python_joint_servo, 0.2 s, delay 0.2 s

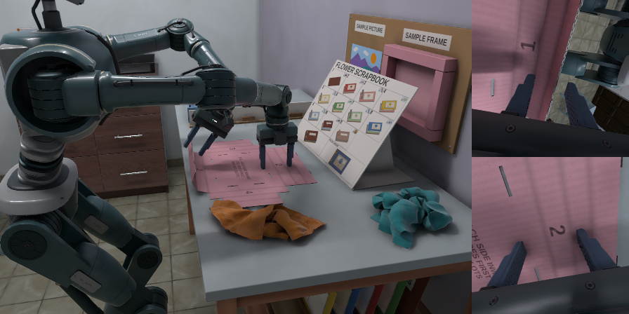R joints 88 5 -109 53 -79 73 -39, 572 -42 14, 0 1 -100, 100 -8 0, 70. L joints 100 11 -119 87 -45 82 -35, 341 33 65, -58 5 -81, -81 7 58, 42. Torso joints 343. Base. Camera 205 -1023 503, 22 89 -41, 97 -25 -2
right.servo_j([1.539, 0.093, -1.908, 0.922, -1.378, 1.275, -0.688])
right.gripper.move(0.070)
left.servo_j([1.741, 0.193, -2.079, 1.516, -0.788, 1.430, -0.603])
left.gripper.move(0.042)
torso.move(0.343)
base.move(0.000, 0.000, 0.000)

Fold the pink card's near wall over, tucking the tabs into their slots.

right.servo_j([1.508, 0.087, -1.921, 0.904, -1.391, 1.246, -0.702])
left.servo_j([1.869, 0.206, -2.169, 1.786, -1.041, 1.091, -0.392])
left.gripper.move(0.070)
